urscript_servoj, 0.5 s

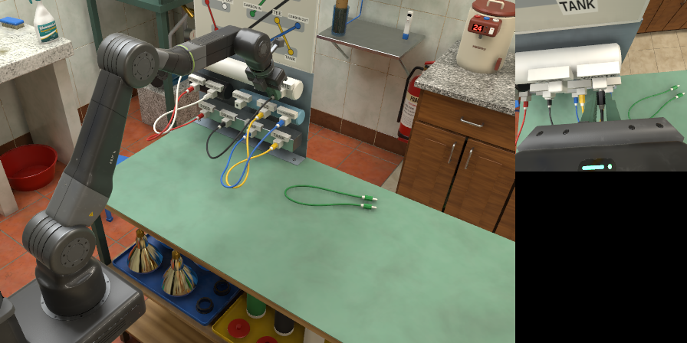R joints 1 44 48 1 58 -2, 792 -72 272, 50 1 -87, 2 -100 0, 15. Torso joints 424. Base. Camera -306 -812 979, 65 47 -60, 60 -80 2
servoj([0.0139, 0.7675, 0.8357, 0.0148, 1.0137, -0.0376])
rq_move(221)
set_torso([0.424])
set_base([0.000, 0.000, 0.0000])

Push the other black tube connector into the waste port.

servoj([0.0138, 0.7906, 0.8049, 0.0150, 1.0055, -0.0388])
rq_move(255)
set_base([0.000, 0.000, -0.0001])
